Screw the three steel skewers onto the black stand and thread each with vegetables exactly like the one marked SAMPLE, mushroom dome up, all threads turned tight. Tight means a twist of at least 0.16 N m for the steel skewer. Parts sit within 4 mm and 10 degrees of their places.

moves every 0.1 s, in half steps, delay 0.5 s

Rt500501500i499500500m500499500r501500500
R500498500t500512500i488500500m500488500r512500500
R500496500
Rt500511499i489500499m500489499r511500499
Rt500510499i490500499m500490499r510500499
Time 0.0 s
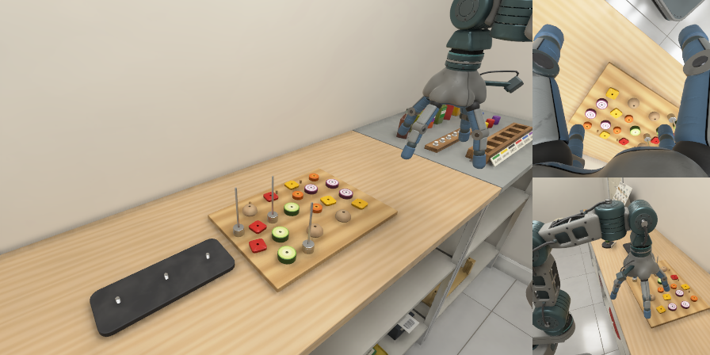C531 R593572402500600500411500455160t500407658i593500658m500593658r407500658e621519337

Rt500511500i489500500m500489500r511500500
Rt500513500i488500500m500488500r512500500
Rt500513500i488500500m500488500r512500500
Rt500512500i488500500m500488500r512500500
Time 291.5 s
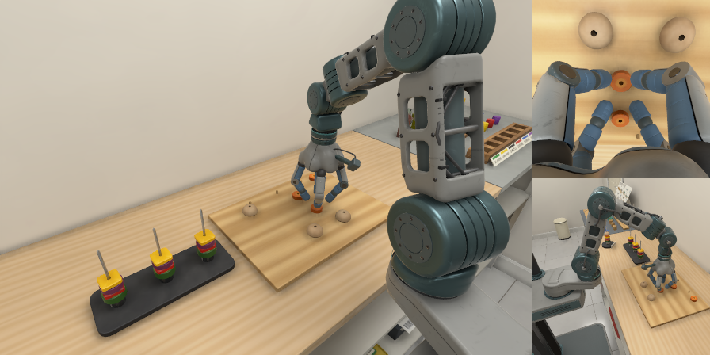C531 R532615415500600500401500514038t500471657i528500657m500528657r471500658e552512357

R500518500
R500510500
Rt500510500i490500500m500490500r510500500
Rt500503499i495500498m500495498r506500498
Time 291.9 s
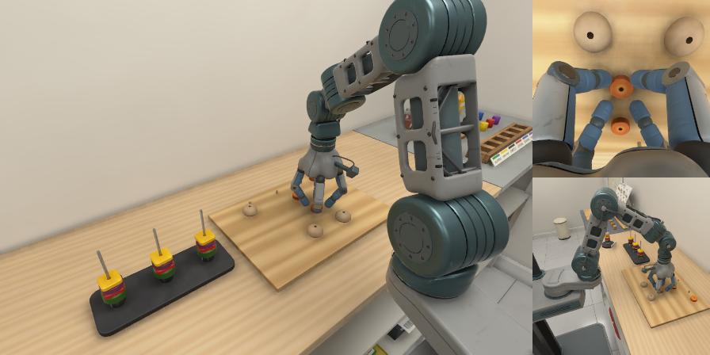C531 R532621415500600500401500514038t500471657i528500657m500528657r471500658e552513359

Rt500507497i488500495m500487495r514500495
Rt500510495i483500492m500482492r517500492
R501502498i484500493m500484493r515500493
R501494498r514500494
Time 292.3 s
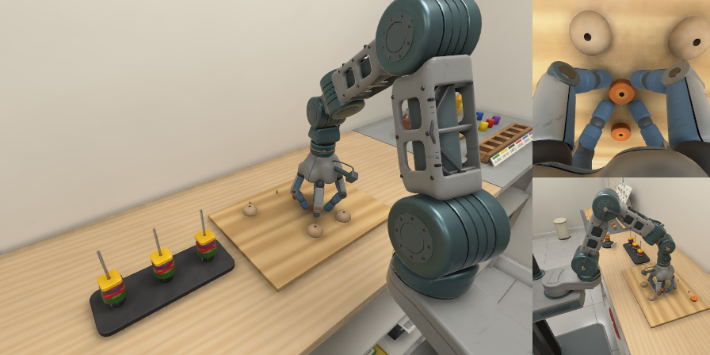C531 R532623415500600501401500514038t500471657i528500657m500528657r472500657e551514361

R501480498
R500464500
R500460500
R500468500
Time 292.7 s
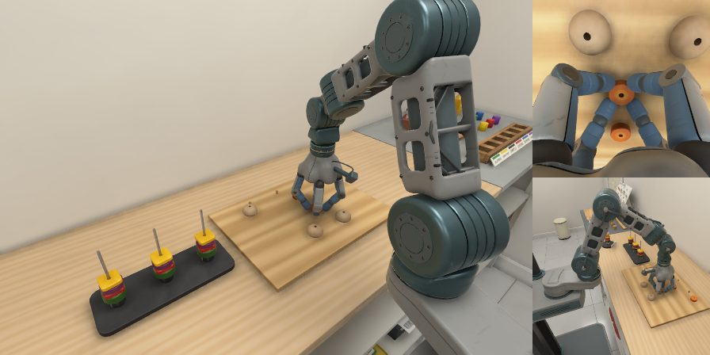C531 R532623415500600501401500514027t500477655i523500655m500522656r479500656e551514361

R500480500
hold
R500498500
hold
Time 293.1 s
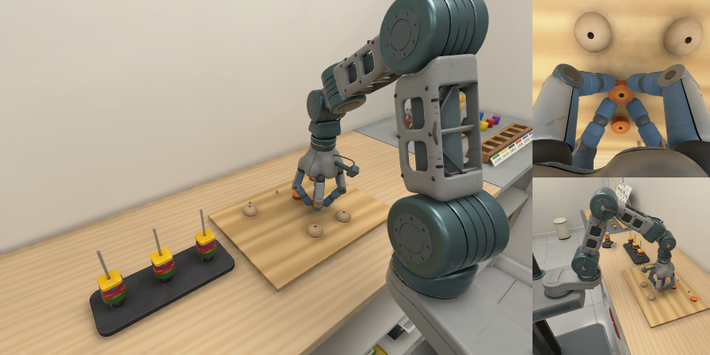C531 R532618415500600500401500514026t500477656i522500656m500522656r479500656e552513359

hold
R489494494
R476488485
R454478468
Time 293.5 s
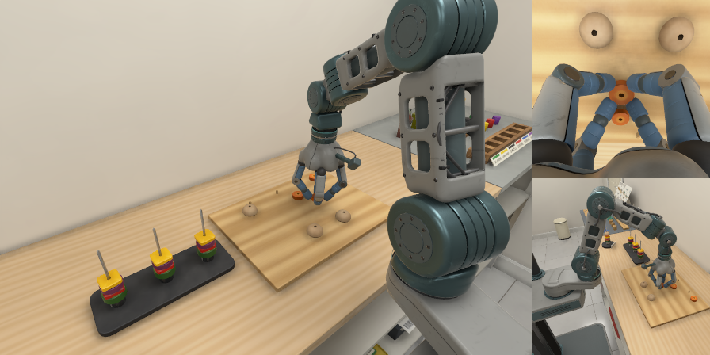C531 R532614415500600500401500514026t500477656i522500656m500522656r479500656e553512356

R436468455m501485493
R423462448m501485493
R418460446m501485493
R418460446i485499493m501485493r513499494
R418460444i485499493m502485493r513499494
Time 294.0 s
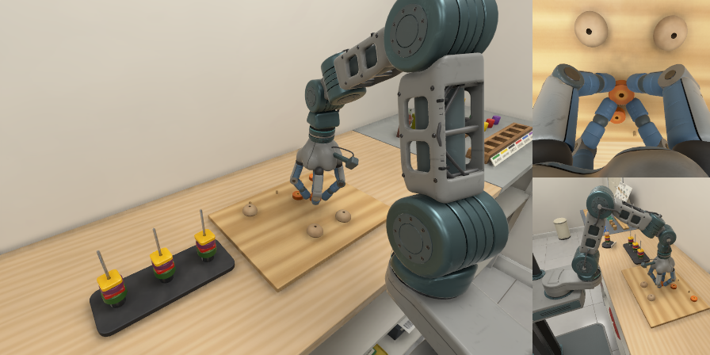C531 R530613413500600500401500514026t500477656i522500656m500522656r479500656e552511355

R416458444i485499493m502485493r513499494
R416458444i485499493m502485493r513499494
R416460445i485499493m502485493r513499494
R416460445i485499493m502485493r513499494
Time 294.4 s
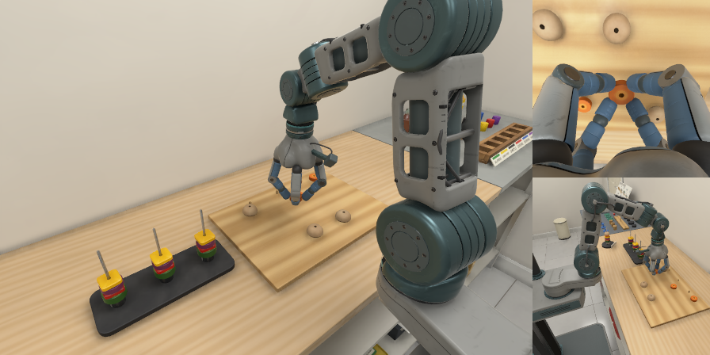C531 R514606403500600500401500514026t500477656i522500656m500522656r479500656e546509346

R416460444i485499493m502485493r513499494
R418462444i485499493m502485493r513499494
R416466444i485499493m502485493r513499494
R414470443i485499493m502485493r513499494
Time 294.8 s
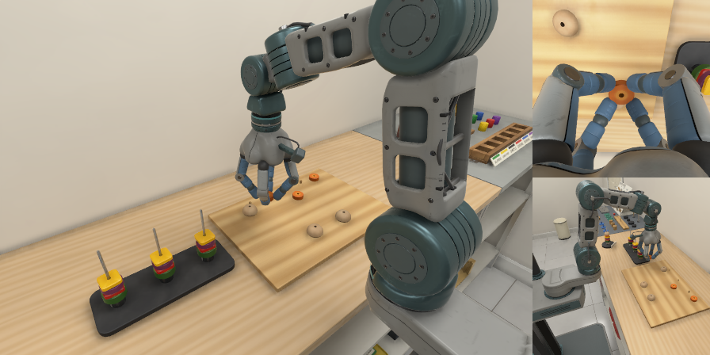C531 R496596391500600500401500514026t500477656i522500656m500522656r479500656e541508338

R411480442i485499493m502485493r513499494
R411490440i485499493m502485493r513499494
R411500440i485499493m502485493r513499494
R411506440i485499493m503485493r513499494
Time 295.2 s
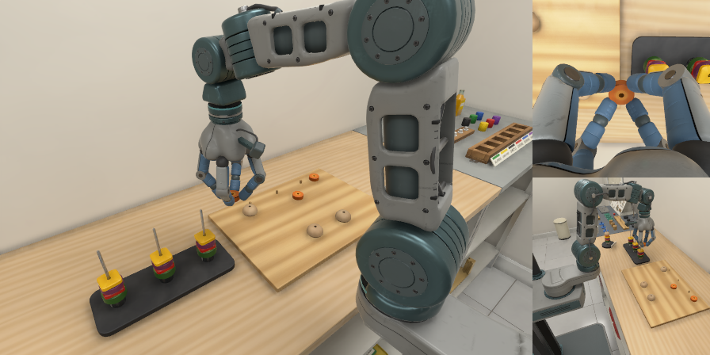C531 R478588378500600500401500514026t500477656i522500656m500522656r479500656e533509333

R411510442i485499493m503485493r513499494
R413514442i485499493m503485493r513499494
R416514444i485499493m503485493r513499494
R423514448i485499493m503485493r513499494
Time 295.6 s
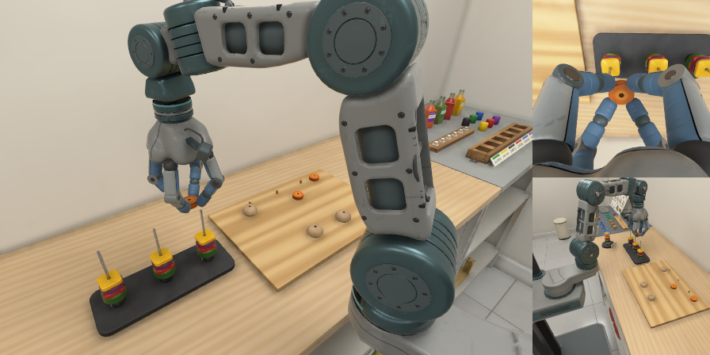C531 R460583366500600500401500514026t500477656i522500656m500522656r479500656e522511330

R444510462i485499493m503485493r513499494
R465506479i485499493m503485493r513499494
R486502491i484499493m503485493r513499494
Ri484499493m503485493r513499494
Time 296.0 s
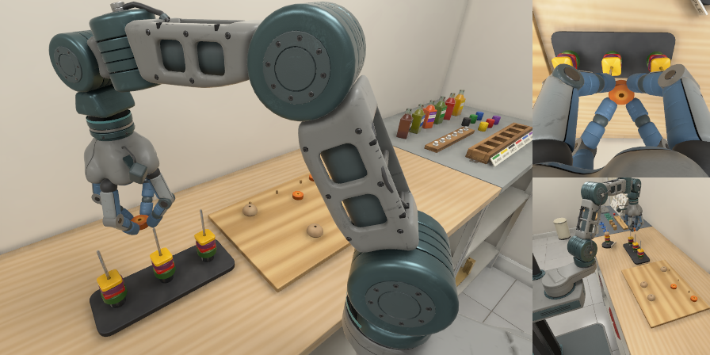C531 R440585353501600500401501514026t500477656i522500656m500522656r479500656e507516327

R500500500i484499493m503485493r513499494
Ri484499493m503485493r513499494
Ri484499492m503485493r513499494
R502506501i484499492m503485493r513499494
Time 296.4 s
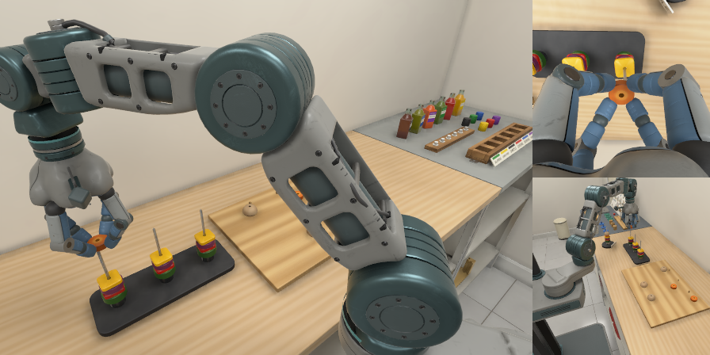C531 R428587344501600500401501514026t500477656i522500656m500522656r479500656e496522323

R500512500i484499492m503485493r513499494
R499516502i484499492m503485493r513499494
R500522500i484499492m503485493r513499494
R502536501i484499492m503485493r512499494
